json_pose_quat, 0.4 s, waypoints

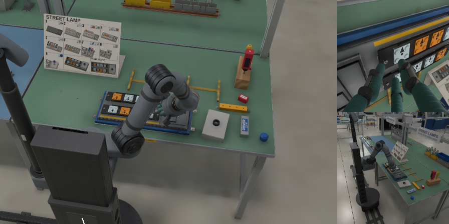R 377 -233 96, 39 48 -78, -60 78 18, 30. Base. Camera -779 -404 1453, 65 7 -76, 15 -99 3
{"arm": {"position": [0.377, -0.233, 0.096], "rotation": [0.274, -0.278, 0.903, 0.182], "gripper": 0.030}, "base": [0.000, 0.000, 0.000]}

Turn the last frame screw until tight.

{"arm": {"position": [0.377, -0.229, 0.098], "rotation": [0.174, -0.554, 0.812, 0.056]}}
